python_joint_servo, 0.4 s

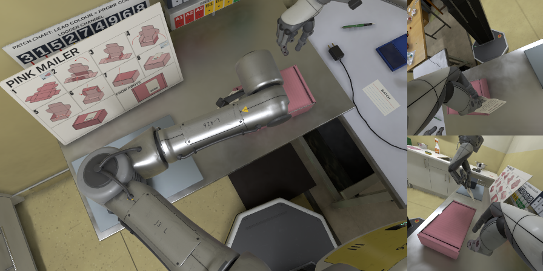R joints 59 42 -53 83 107 -77 -40, 628 -120 146, -29 2 -96, 1 100 1, 10, tips 15 32 134, 17 69 135, 7 47 80, -11 44 72. L joints 59 43 -63 128 71 -87 -64, 523 76 170, 57 8 -82, 72 44 54, 0, tips 17 -43 133, 19 -54 135, 7 -48 68, -12 -47 60. Torso joints 883. Base. Camera 260 298 975, 26 -10 -96, -37 -93 0
right.servo_j([1.033, 0.727, -0.918, 1.441, 1.872, -1.340, -0.706])
right.gripper.move(0.010)
right.move_thumb(0.015, 0.032, 0.134)
right.move_index(0.017, 0.069, 0.135)
right.move_middle(0.007, 0.047, 0.080)
right.move_ring(-0.011, 0.044, 0.072)
left.servo_j([1.026, 0.751, -1.100, 2.240, 1.246, -1.523, -1.121])
left.gripper.move(0.000)
left.move_thumb(0.017, -0.043, 0.133)
left.move_index(0.019, -0.054, 0.135)
left.move_middle(0.007, -0.048, 0.068)
left.move_ring(-0.012, -0.047, 0.060)
torso.move(0.883)
base.move(0.000, 0.000, 0.000)

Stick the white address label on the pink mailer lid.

right.move_thumb(0.015, 0.031, 0.135)
left.servo_j([1.084, 0.642, -1.133, 2.133, 1.313, -1.480, -1.421])
left.move_thumb(0.019, -0.057, 0.128)
left.move_index(0.021, -0.039, 0.129)
left.move_ring(-0.011, -0.046, 0.061)
base.move(0.000, 0.000, -0.001)
